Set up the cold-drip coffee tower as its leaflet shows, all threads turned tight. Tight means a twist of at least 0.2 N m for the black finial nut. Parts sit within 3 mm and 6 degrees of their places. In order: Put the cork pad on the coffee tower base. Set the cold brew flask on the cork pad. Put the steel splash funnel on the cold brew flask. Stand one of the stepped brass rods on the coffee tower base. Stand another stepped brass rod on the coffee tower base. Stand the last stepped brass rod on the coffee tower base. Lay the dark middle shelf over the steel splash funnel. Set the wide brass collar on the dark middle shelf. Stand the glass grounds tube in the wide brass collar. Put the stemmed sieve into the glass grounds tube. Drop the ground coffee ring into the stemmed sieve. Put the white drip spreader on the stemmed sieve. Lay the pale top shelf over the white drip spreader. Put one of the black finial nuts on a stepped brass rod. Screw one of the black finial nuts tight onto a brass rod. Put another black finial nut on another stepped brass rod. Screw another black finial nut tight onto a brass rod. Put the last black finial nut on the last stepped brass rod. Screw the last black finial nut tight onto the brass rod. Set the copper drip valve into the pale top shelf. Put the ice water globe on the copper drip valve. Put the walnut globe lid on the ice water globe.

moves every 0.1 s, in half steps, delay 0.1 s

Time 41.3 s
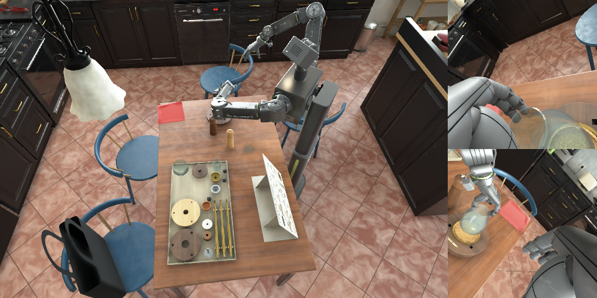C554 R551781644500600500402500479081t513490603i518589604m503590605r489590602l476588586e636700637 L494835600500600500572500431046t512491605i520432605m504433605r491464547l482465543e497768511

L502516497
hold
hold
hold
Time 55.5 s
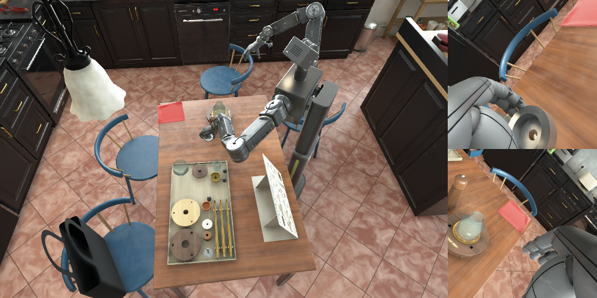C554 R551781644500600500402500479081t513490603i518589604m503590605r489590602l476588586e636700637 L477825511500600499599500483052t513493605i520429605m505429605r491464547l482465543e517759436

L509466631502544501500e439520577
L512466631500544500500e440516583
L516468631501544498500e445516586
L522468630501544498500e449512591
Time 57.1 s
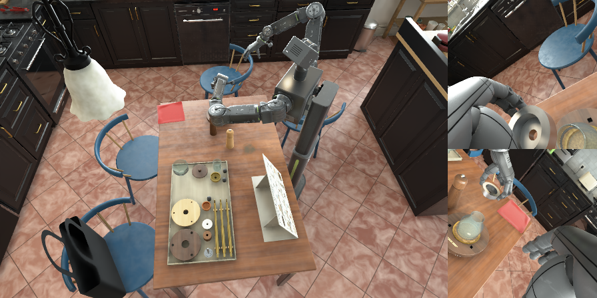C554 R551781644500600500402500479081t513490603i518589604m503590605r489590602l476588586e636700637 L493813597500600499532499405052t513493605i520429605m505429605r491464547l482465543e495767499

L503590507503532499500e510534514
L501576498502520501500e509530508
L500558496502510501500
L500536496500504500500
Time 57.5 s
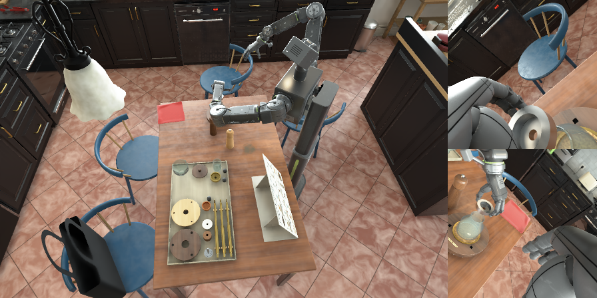C554 R551781644500600500402500479081t513490603i518589604m503590605r489590602l476588586e636700637 L494828600500600499512499401052t513493605i520429605m505429605r491464547l482465543e497773503

hold
hold
hold
hold
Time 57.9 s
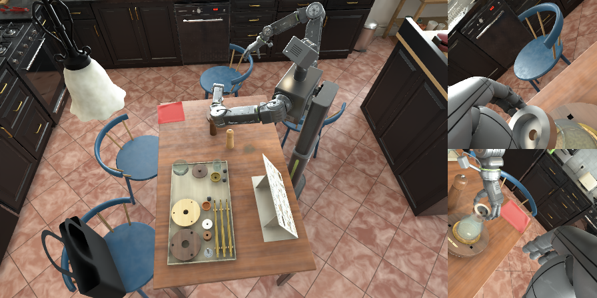C554 R551781644500600500402500479081t513490603i518589604m503590605r489590602l476588586e636700637 L494833600500600499510499401052t513493605i520429605m505429605r491464547l482465543e497775503

hold
hold
L500498496i498512499m501512497
hold
hold
L502498497
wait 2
L501508498
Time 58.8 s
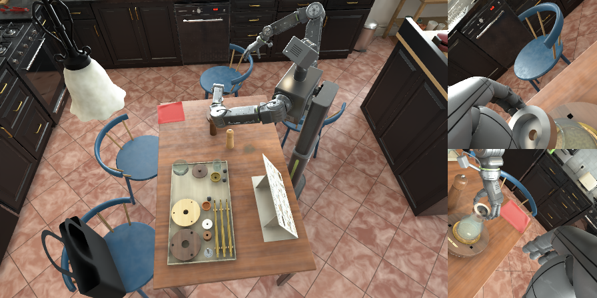C554 R551781644500600500402500479081t513490603i518589604m503590605r489590602l476588586e636700637 L494833599500600499511499401052t513494605i519429605m506429605r491464547l482465543e497775503

L501516498
L501520498
L498520499501500503500
L498518499
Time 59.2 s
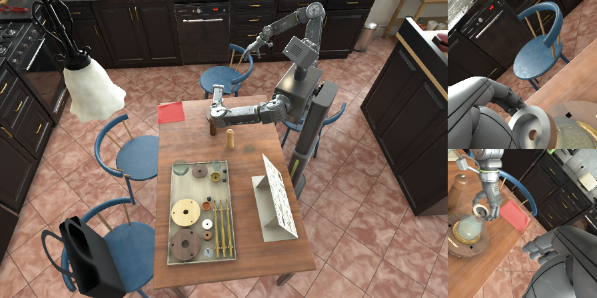C554 R551781644500600500402500479081t513490603i518589604m503590605r489590602l476588586e636700637 L494835599500600499511499401052t513494605i519429605m506429605r491464547l482465543e498776503

L501516498
L504516498
L504516498
L502512497
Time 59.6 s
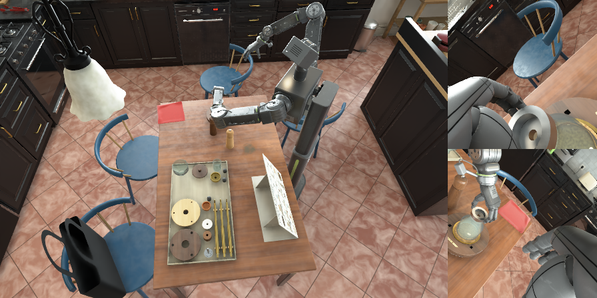C554 R551781644500600500402500479081t513490603i518589604m503590605r489590602l476588586e636700637 L493839599499600499511499401052t513494605i519429605m506429605r491464547l482465543e499778504

hold
hold
hold
L501500498t501488499i499506500m500506499
Lt500501500i500501500m500501500
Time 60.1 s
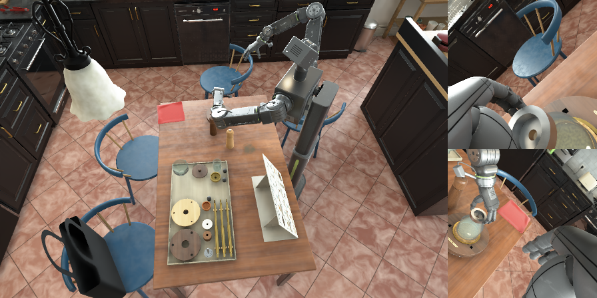C554 R551781644500600500402500479081t513490603i518589604m503590605r489590602l476588586e636700637 L493840599499600499511499401053t513494605i519428605m506429605r491464547l482465543e499779504

Li500499500m500499500
Lt500501500i500498500m500498500
Lt500501500i500497500m500497500
Lt500502500i500497500m500497500
Lt500505500i500495500m500494500r500500502l500500502
Lt500504500r500501503l500501503
Li500497500r500502506l500502505
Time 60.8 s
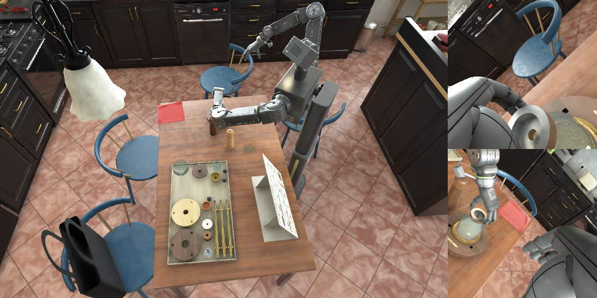C554 R551781644500600500402500479081t513490603i518589604m503590605r489590602l476588586e636700637 L493840599499600499511499401061t513498605i520424605m506424605r491464547l482465543e499779504

hold
Lr500500503l500500503
Lr500500502l501500501
Ll501500501
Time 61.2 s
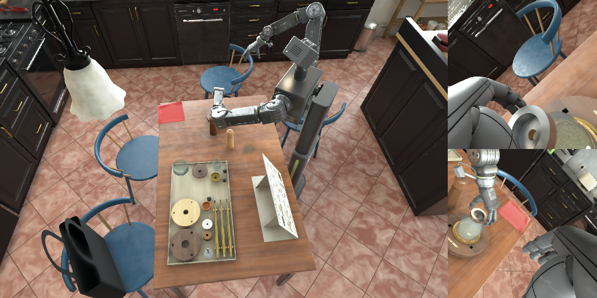C554 R551781644500600500402500479081t513490603i518589604m503590605r489590602l476588586e636700637 L493840599499600499511499401067t513501605i520421605m506421605r491466553l482467548e499779504

Lr500500502l501500501
Ll500500501
Ll500500501
L501486498
L501464498
L501434491503502499500
L502410478e483456468
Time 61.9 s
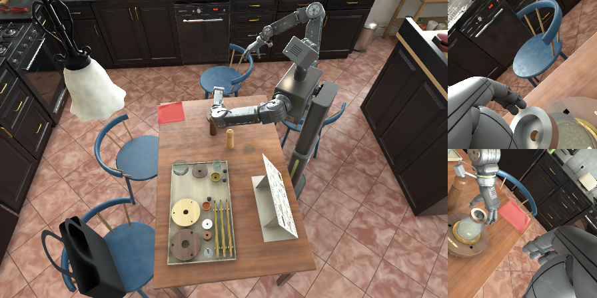C554 R551781644500600500402500479081t513490603i518589604m503590605r489590602l476588586e636700637 L493838599499600499511499401067t513501605i520421605m506421605r491466555l482467550e499778504

L503398457506504499500e480448445
L507394433507504500500
L507394417510506499500
L507394407510506499500
